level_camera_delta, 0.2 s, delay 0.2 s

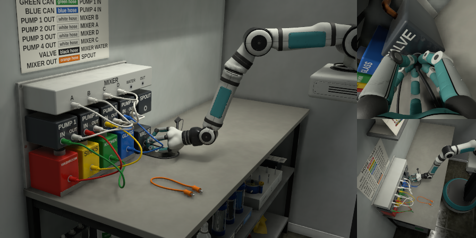R -99 600 1623, -94 26 23, 18 93 -32, 10, tips 0 -11 144, 15 -1 145, 7 13 147, -10 9 146, -10 -4 145. Base. Camera 641, 1 29 96, 100 -3 0

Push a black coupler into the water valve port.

R498505503501499503510t500523484i467507473m480470471r523474472l533511471 B500500500
